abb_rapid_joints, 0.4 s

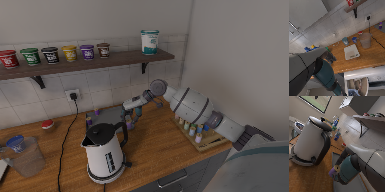R joints 25 57 -7 110 87 -66 -32, 604 -346 128, 13 16 -98, 59 78 21, 13, tips 22 34 153, 24 80 155, 9 55 79. L joints 9 66 35 134 72 -98 29, 447 455 326, 0 0 -100, -100 0 0, 119, tips 21 14 152, 30 -130 154, 6 -130 154. Torso joints 552. Base. Head -39 32. Camera 120 -57 631, 66 -54 -52, -64 -77 0
T_ROB_R: MoveAbsJ [25.1,57.3,-6.9,110.1,87.3,-66.2,-32.3], vmax, fine, tool0;
T_ROB_R: g_MoveTo 13.2;
T_ROB_R: Set_thumb [21.6,34.0,153.0];
T_ROB_R: Set_index [23.6,79.7,154.8];
T_ROB_R: Set_middle [9.0,55.4,78.7];
T_ROB_L: MoveAbsJ [9.1,65.9,34.7,134.4,72.2,-98.2,28.7], vmax, fine, tool0;
T_ROB_L: g_MoveTo 119.0;
T_ROB_L: Set_thumb [21.4,13.5,151.9];
T_ROB_L: Set_index [29.9,-129.6,153.6];
T_ROB_L: Set_middle [5.8,-130.1,154.5];
Set_torso [552.1];
Set_base [0.0,0.0,0.0];
Set_head [-39.5,31.6];

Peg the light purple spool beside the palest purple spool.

T_ROB_R: MoveAbsJ [5.0,56.3,15.0,117.0,83.4,-66.9,-26.9], vmax, fine, tool0;
T_ROB_R: g_MoveTo 0.0;
T_ROB_R: Set_thumb [22.6,43.2,150.4];
T_ROB_R: Set_index [25.2,70.7,152.1];
T_ROB_R: Set_middle [9.0,55.5,78.4];
T_ROB_L: MoveAbsJ [9.0,66.1,34.5,134.5,72.1,-98.2,28.8], vmax, fine, tool0;
